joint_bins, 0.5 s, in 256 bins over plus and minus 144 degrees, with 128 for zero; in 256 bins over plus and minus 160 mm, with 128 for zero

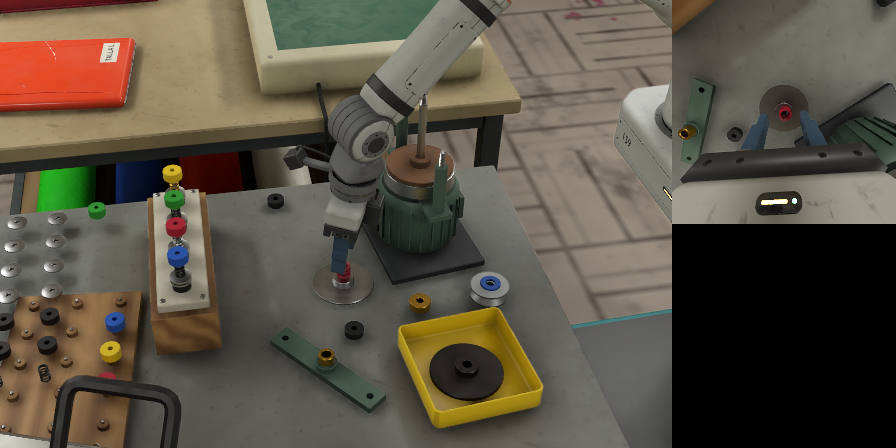R joints -12 49 85 -6 42 44, 687 121 62, 10 -5 -99, -45 -89 1, 45. Torso joints 488. Base. Camera 920 1184 1020, -16 -75 -64, -98 21 0

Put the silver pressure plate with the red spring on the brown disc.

130 137 111 134 152 100 105 128 128 128 128
